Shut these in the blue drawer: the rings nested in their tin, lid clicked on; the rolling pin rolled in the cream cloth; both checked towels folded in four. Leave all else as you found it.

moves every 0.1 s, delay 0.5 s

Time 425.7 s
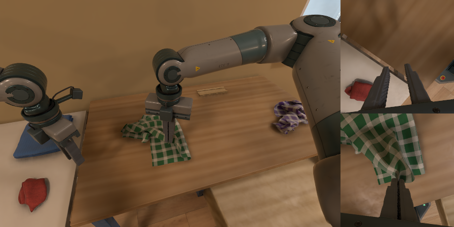C541 R502610340500600500598500481002e587533348 L428612321500600500587500450032e360519278 E486541

R522496511500485500500 L533504507e528498527
R522497511500486500500 L533505507
R522498511500486500500 L533505507
R521499511500486499500 L532506507
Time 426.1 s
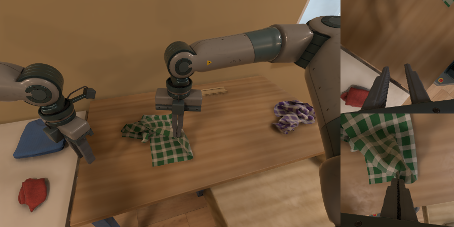C541 R508608343500600500600500497002e594533346 L437613323500600500587500450032e367518286 E486541

R521499511501485499500 L532507507
R521499511501485500500 L532507507
R522499511500485500500 L532507507
R522499511500486500500 L532508507e530504521
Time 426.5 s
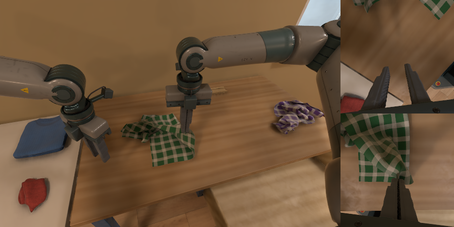C541 R515607347500600500599501514002e601535343 L447615325500600500587500450032e376517294 E486541

R520499511500487500500 L531509506
R518499509500488500500e515502492 L531510507
R515499508500490500500 L530510507
R512499506501492500500 L530510507
